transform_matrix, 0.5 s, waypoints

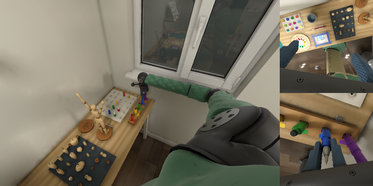R 695 -507 904, 0 0 -100, 85 -53 0, 19. L 563 308 1551, 0 0 -100, 0 -100 0, 110. Base. Head -37 43. Camera 128 -51 1652, 58 -43 -69, -60 -80 0
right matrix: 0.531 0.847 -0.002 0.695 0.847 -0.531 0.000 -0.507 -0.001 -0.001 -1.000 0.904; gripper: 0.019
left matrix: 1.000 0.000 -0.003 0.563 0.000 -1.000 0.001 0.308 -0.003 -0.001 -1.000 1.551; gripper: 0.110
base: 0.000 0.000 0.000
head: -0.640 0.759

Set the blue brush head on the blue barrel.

right matrix: 0.531 0.847 -0.001 0.695 0.847 -0.531 0.000 -0.506 0.000 -0.001 -1.000 0.898; gripper: 0.000
left matrix: 1.000 0.000 -0.002 0.562 0.000 -1.000 -0.001 0.309 -0.002 0.001 -1.000 1.551
